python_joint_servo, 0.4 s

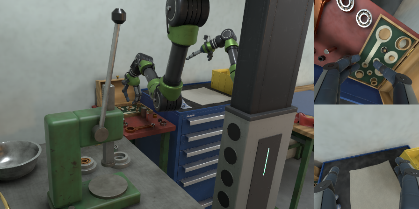R joints 19 13 123 49 -93 81, 627 -299 1192, 76 -9 -64, -12 -99 0, 126, tips 0 -75 146, 12 74 147, -12 74 147. L joints -10 12 100 -22 -78 -147, 585 171 988, 0 0 -100, 91 41 0, 30, tips 0 24 145, 12 -23 146, -12 -23 146. Torso joints 735. Base. Camera -764 840 1489, 80 -50 -33, -51 -86 6
right.servo_j([0.336, 0.223, 2.140, 0.855, -1.616, 1.407])
right.gripper.move(0.126)
right.move_thumb(0.000, -0.075, 0.146)
right.move_index(0.012, 0.074, 0.147)
right.move_middle(-0.012, 0.074, 0.147)
left.servo_j([-0.179, 0.204, 1.754, -0.384, -1.364, -2.572])
left.gripper.move(0.030)
left.move_thumb(0.000, 0.024, 0.145)
left.move_index(0.012, -0.023, 0.146)
left.move_middle(-0.012, -0.023, 0.146)
torso.move(0.735)
base.move(0.000, 0.000, 0.000)

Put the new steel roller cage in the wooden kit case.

right.servo_j([0.335, 0.223, 2.139, 0.854, -1.615, 1.407])
left.servo_j([-0.323, 0.077, 1.938, -0.389, -1.426, -2.583])
left.move_middle(-0.012, -0.024, 0.146)
